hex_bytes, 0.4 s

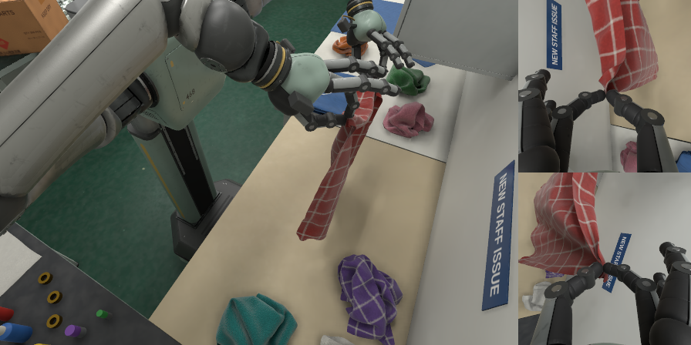R 127 320 346, 76 64 9, 63 -77 9, 0, tips 0 -11 144, 23 78 145, 0 5 144, -23 78 145. L 266 425 598, 22 64 -74, -56 70 44, 0, tips 0 11 144, 23 -77 145, 0 -6 144, -23 -77 145. Base. Camera 1592, -4 81 59, 100 4 0

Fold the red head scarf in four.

84599D81175E7AD842FFF8008008008008008008008008008008008007C386C9938A888C521FFF800800800800800800800800800800800800800800800
